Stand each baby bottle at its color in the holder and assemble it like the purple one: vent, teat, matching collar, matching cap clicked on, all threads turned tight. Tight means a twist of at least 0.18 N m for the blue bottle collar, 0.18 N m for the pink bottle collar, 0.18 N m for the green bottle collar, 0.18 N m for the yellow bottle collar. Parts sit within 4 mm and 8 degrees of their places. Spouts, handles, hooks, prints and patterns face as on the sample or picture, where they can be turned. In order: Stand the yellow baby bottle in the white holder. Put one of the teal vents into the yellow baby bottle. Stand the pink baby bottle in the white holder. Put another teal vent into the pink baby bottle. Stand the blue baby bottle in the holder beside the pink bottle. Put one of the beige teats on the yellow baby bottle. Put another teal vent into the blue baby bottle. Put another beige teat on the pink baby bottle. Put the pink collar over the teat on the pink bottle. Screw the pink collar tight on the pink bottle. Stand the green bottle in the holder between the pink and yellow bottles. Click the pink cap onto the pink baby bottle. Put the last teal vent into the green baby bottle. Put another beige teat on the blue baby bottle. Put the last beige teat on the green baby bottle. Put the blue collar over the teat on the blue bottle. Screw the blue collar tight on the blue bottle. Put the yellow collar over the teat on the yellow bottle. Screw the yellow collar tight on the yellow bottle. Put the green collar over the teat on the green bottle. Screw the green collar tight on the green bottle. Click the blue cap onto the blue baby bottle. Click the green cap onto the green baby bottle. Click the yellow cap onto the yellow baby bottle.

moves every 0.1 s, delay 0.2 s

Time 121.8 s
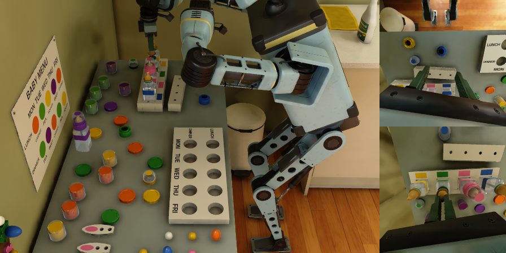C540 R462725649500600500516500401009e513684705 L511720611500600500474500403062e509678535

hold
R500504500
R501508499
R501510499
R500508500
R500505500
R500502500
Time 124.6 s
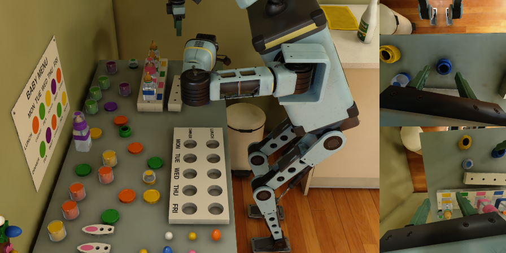C540 R491718675499600500516500401062e533684737 L516754613500600500474500403062e506697536

hold
hold
hold
hold
hold
L500506500
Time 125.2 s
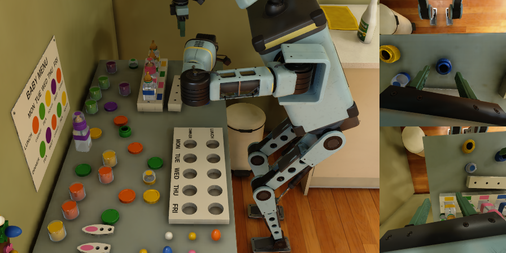C540 R492720677500600500516500401062e534685738 L516753613500600500474500403062e506697536

L500513499
L500519498e501508500
L499521498e501508499
L500518500
L500512500
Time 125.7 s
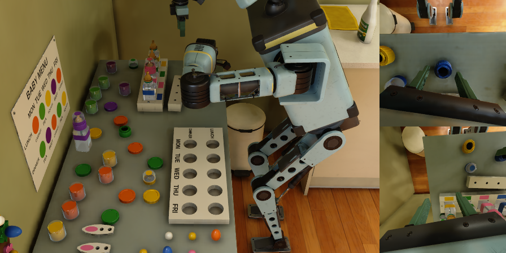C540 R492719677500600500516500401062e534685738 L516761613500600500474500403062e507700536

hold
L500501500
L500500500
L500500500500500500471
hold
hold
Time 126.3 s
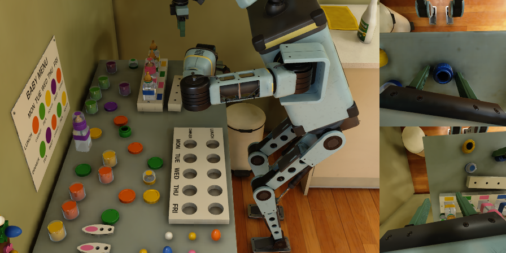C540 R492720677500600500516500401062e534685738 L516764613500600500474500403062e507702536

hold
hold
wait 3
L500492500
L500483500
L499469500
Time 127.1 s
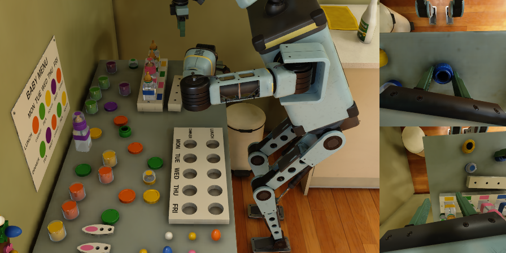C540 R492720677500600500516500401062e534685738 L516764613500600500474500403044e507701536

R501500499 L497459500
R506503496 L490457499
R512507491 L480462498
R520514483 L467469497
R528521475 L458474496
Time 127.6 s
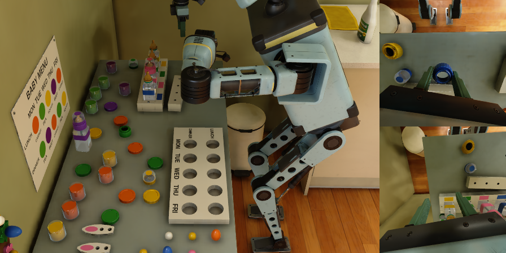C540 R494721676500600500516500401062e534685738 L513745612500600500474500403044e507691535

R533525472e494505495 L454477496
R535526471e492504493 L452478496500500501500
R536526471 L452478496
R535527471499500499500 L452478496
R533528472 L453480496e500488512
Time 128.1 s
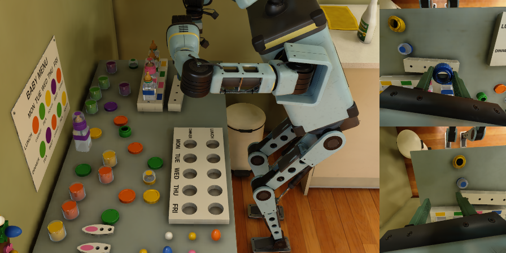C540 R510733662500600501516501401062e530689735 L490731610500600500474500403044e507686536

R531528475 L455482496e500488515
R523529482 L460486497
R514528489 L467493498
R507522495 L476500498
R502514498 L485503499
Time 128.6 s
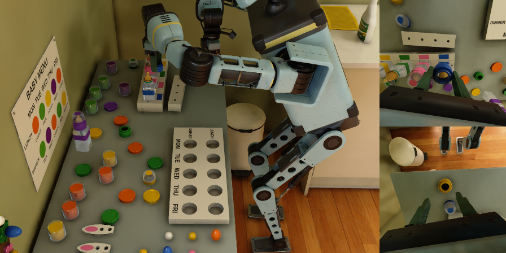C540 R526748650500600500516500401062e523696726 L467721608500600500474501403044e507681544

R501507499 L493503499
hold
hold
hold
hold
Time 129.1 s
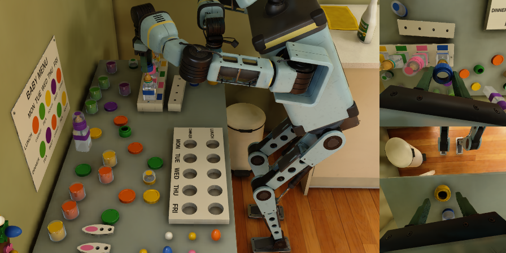C540 R527754649501600500516500401062e523699726 L461722608500600500474500403044e506681546

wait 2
L500507501
R499501500 L500514501
R499506501 L500521501
R499512501500500501500 L500523500
R499518501 L500522500
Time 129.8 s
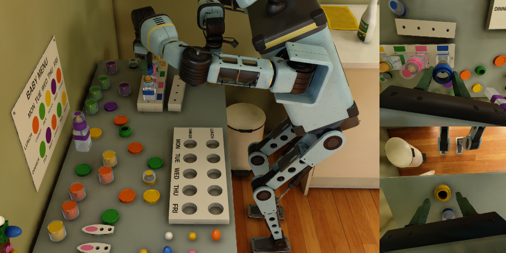C540 R527754649501600500516500401062e523699726 L461727608500600500474500403044e506684546

R500520500 L500517500
R500517500 L500513501
R500512500 L501509500
L500506500
L500503500
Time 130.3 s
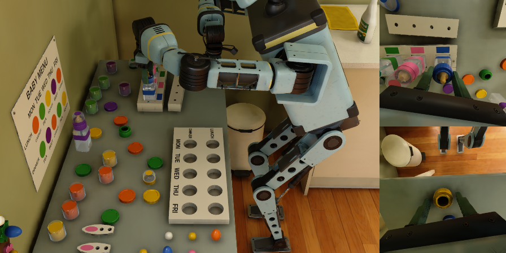C540 R526763649500600500516500401062e524705726 L461735608500600500474500403044e506688545

R500500500
R500500500500500500472
hold
hold
hold
hold
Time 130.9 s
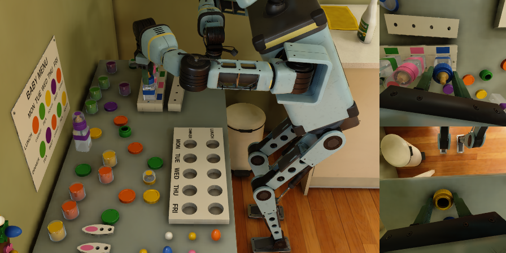C540 R527764649500600500516500401045e524705726 L461736608499600500474500403044e506689545

hold
L500503500500511500500
L500503500500523500500
L499503500500527500500
L499503500500526499513
L500503500500518500500
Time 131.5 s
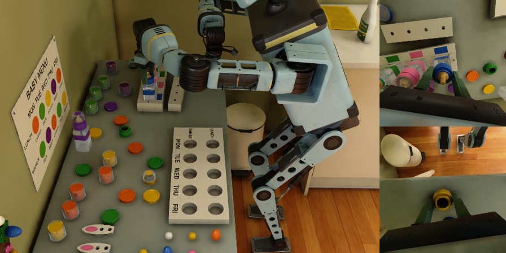C540 R527764649500600500516500401044e524705726 L461736608499600500450500413044e506689545

hold
L499500500500491500500
L500499500500475500500
L500499500500461500500
L500499500500452500500
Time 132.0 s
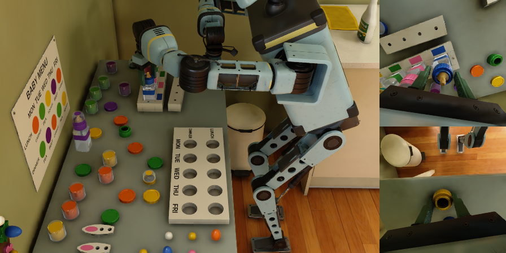C540 R527763649500600500516500401044e524705726 L461736608500600500451500413057e506689545

L500500500500448500500
L500500500500447500500
L500500500500448500500e500496500
Re499497500 L500500500500448500500
L500500500499448500500
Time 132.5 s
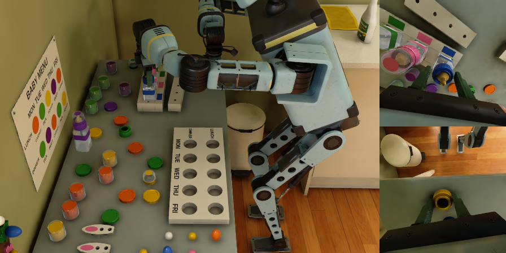C540 R527764649500600500516500401044e523705726 L461736608500600500542500409057e506689545

L500500500499448500500
L500500500500447500500
L500500500500447500500
L500500500500447500500
L500500500500448500500
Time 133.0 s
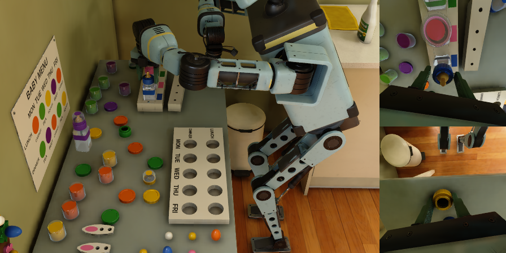C540 R527764649500600500516500401044e523704726 L461736608500600499599500485057e506688545

L500500500500448501500
L500500500499447500500e501496500
L500500500499447500500
L500500500500447500500
L500500500500448500500
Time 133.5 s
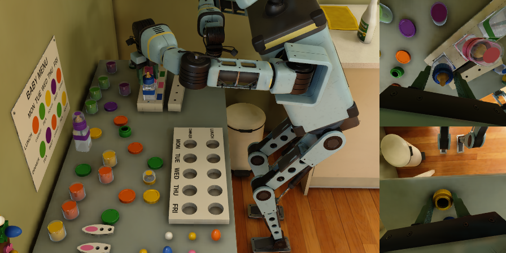C540 R527764649500600500516500401044e523704726 L461736608500600499567500574057e506686545

L500500500500448500500
L500500501500447500500
L500500500499447500500
L500500500499448500500e501493501
L500500500500448500500
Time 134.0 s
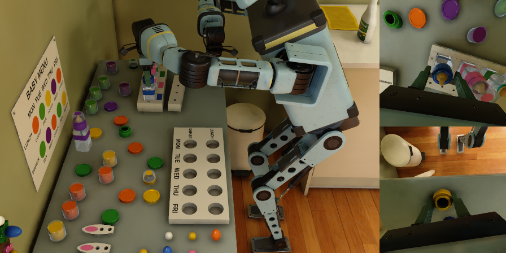C540 R527764649500600500516500401044e523704726 L461736608501600500475500597057e506686545

L500500500500448500500
L500501500500447500500
L500500500499447500500
L500500500499449500500
L500500500500457500500
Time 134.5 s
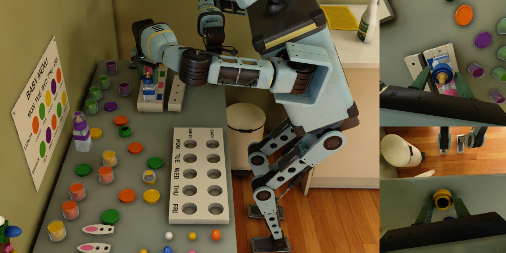C540 R527764649500600500516500401044e523704726 L461736608500600501406500533057e506683545

L500500500500466500500
L500500500500481500500
hold
L500499500500499500500
hold
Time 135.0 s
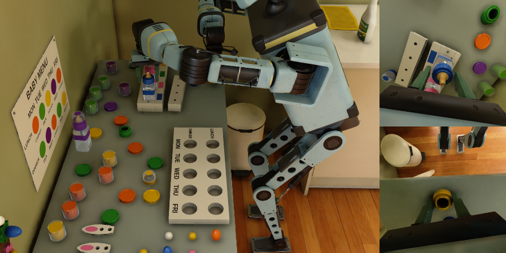C540 R527764649500600500516500401044e523704726 L461736608500600501401500483057e506682545

L500500500
L500500500500501500484
L500500500500502500500
L500500500500506500500
L500500500500516500500
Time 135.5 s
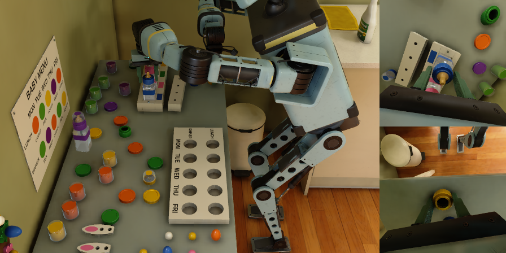C540 R527764649500600500516500401044e523704726 L461736608500600500401500484045e506682545

L501500500500527500500
L501500500500539500495
L500500500500548499500
L500501500500551499500
L501501500501552500500
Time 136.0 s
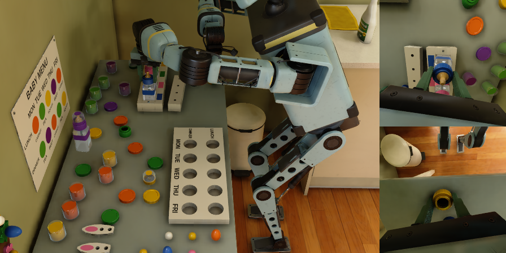C540 R527764649500600500516500401044e523704726 L461736608500600500408500540045e506684545

L501500500501552500500
L500500500500552499500
L500500501500552500500
L500500501500552500500
L500501500501552500500
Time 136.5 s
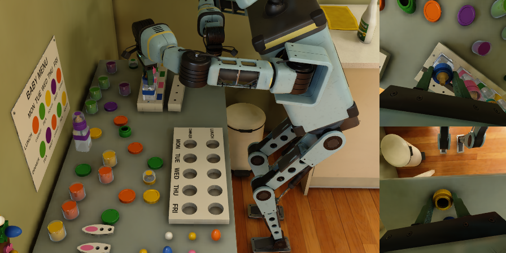C540 R527764649500600500516500401044e523704726 L461736608500600500482500598045e506686545

L500501500501552500500
L500501500501553500500
L500500501500553500500
L500500501500552499500
L500501501501552499500e500500500
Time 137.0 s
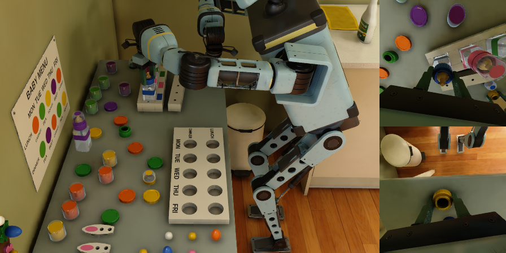C540 R527764649500600500516500401044e523704726 L461737608500600499571501570045e506687545

L500501500501552499500
L501501500501552500500
L501501500500552500500
L500501500500552499500
L500501501500552499500
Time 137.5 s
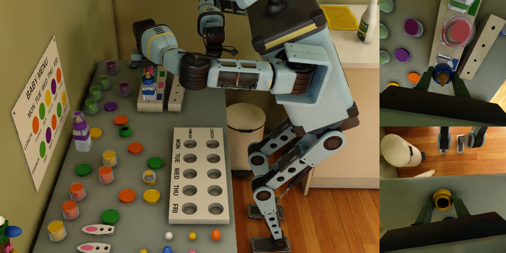C540 R527764649500600500516500401044e523704726 L461737608499600500598501481045e506688545

L500501501500552499500
L500501500500552500500
L500501500501553500500
L500501500501552499500
L500501501500552500500
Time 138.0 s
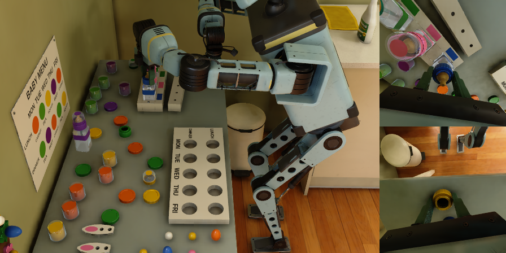C540 R527764649500600500516500401044e523704726 L461737608499600500539500408045e506689545

L500501501500552500500
L500501501500551500500
L500501500500544500500
L500501500501534500512
L500500500501521500500
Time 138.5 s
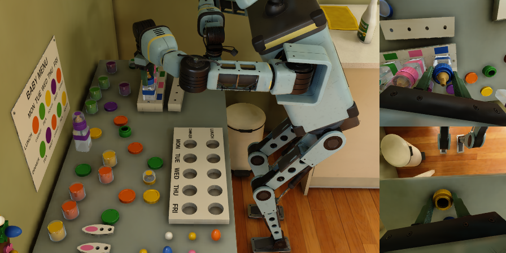C540 R527764649500600500516500401044e523704726 L461737608499600500450500413045e505690545

hold
L500500500500490500500
L500500500500474500500
L500500500499460500500e500496502
L500500500499452500500
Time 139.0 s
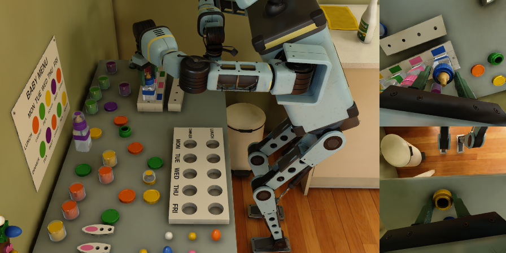C540 R527764649500600500516500401044e523704726 L461737608499600501450500414057e505690544

L500500500500448500500
L500500500500447500500
L500500500500447500500
L500500500500447500500
L500500500500447500500
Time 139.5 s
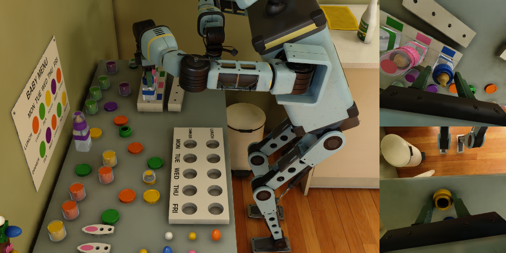C540 R527764649500600500516500401044e523704726 L461737608500600500541500409057e505689545

L500500500500447500500e501495499
L500500500500447501500
L500499500499447500500
L500500500499448500500
L500500500500447500500
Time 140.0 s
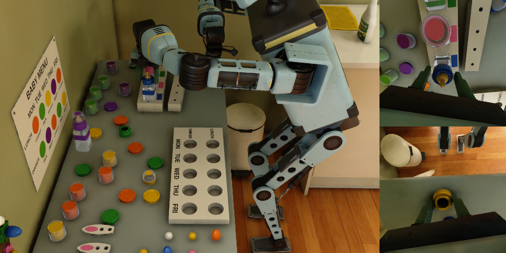C540 R527764649500600500516500401044e523704726 L461737608500600500599500484057e506688545

L500500500500447500500
L500500500500447500500
L500500500500447500500
L500500500500447500500
L500500500499447500500
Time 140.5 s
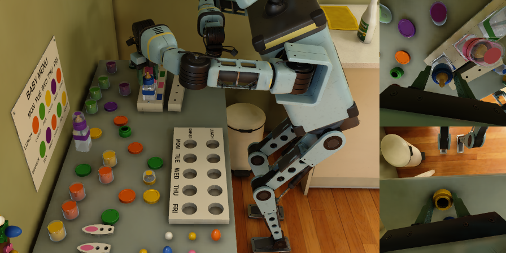C540 R527764649500600500516500401044e523704726 L461737608501600500567500574057e506687545

L500500500499447500500
L500500500500448500500e500496500
L500500500500447501500
L500500500499447500500
L500500500500447500500
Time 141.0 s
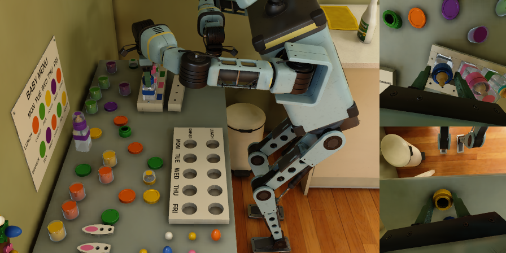C540 R527763649500600500516500401044e523704726 L461737608500600500475500597057e506686545

L500500500500447500500
L500500500500447500500
L500500500499447500500
L500500500499449500500e501494501
L500500500500456500500
